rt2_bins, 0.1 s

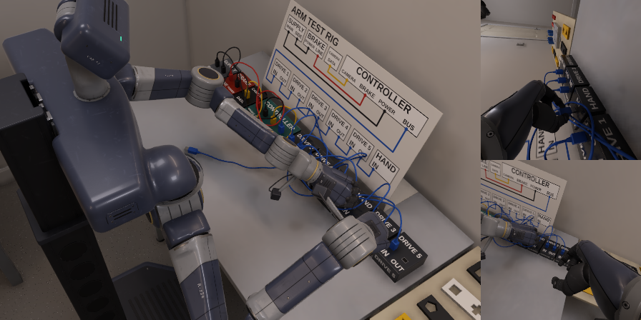R 385 -409 233, 0 34 -94, 100 1 0, 15, tips 15 26 124, 15 68 126, 6 43 74, -10 40 66, -21 39 59. L 556 -255 81, 74 -7 -67, -1 99 -11, 3, tips 16 -34 124, 17 -58 125, 7 -45 63, -10 -43 56, -22 -41 51. Base. Camera -115 -774 1117, 35 57 -74, 85 -53 0

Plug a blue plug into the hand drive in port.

0 128 128 128 128 128 128 216 128 128 128 128 128 128 128 128 128 128 128 128 128 128 128 128 128 128 128 128 128 255 129 128 127 128 128 128 128 128 128 128 128 128 128 128 128 128 128 128
